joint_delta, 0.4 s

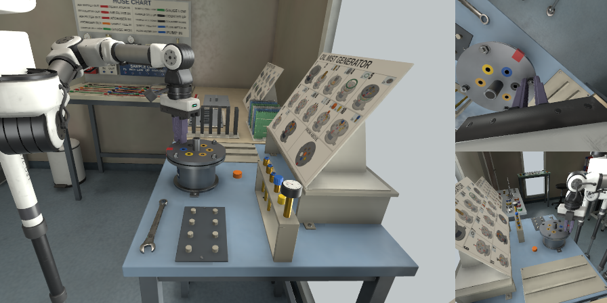R joints -93 107 74 131 66 90 -79, 552 132 966, 0 0 -100, -62 78 0, 13. Torso joints 576. Camera 485 -579 1237, 26 88 -40, 96 -27 5

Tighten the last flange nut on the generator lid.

R503492497500504508546487
